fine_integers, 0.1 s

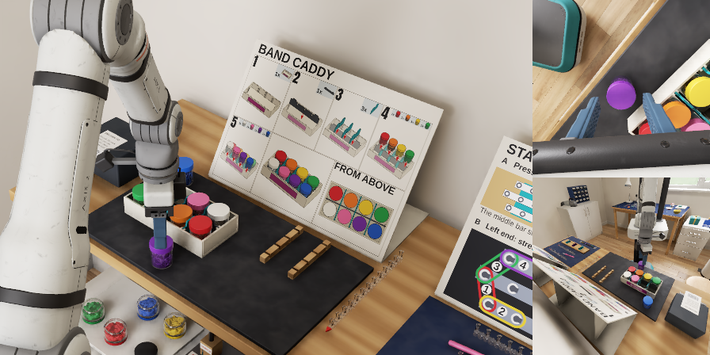R 535 26 85, 0 0 -100, 94 35 0, 55. Camera -441 -355 954, 80 16 -58, 23 -97 5
53477,2594,8520,-17853,-25842,-58,5456

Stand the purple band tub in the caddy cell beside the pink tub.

53577,2541,6994,-17845,-25837,-48,5456
